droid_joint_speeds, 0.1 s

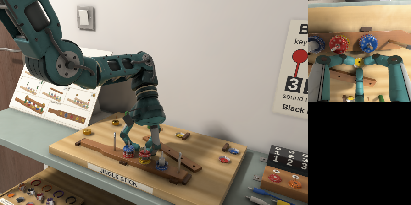R joints 8 20 68 -37 -105 -73, 441 -113 34, -5 3 -100, 51 86 0, 25, tips 0 -21 136, 17 10 136, -18 10 136. Torso joints 800. Base. Camera -133 -460 414, 82 46 -33, 50 -86 5

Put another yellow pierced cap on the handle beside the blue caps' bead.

[-0.11, 0.07, 0.02, -0.07, -0.10, -0.58, 0.93, 0.000, 0.000, 0.000, 0.000, 0.000, 0.000, 0.000, 0.000, 0.000, 0.000, 0.000, 0.000, 0.00]
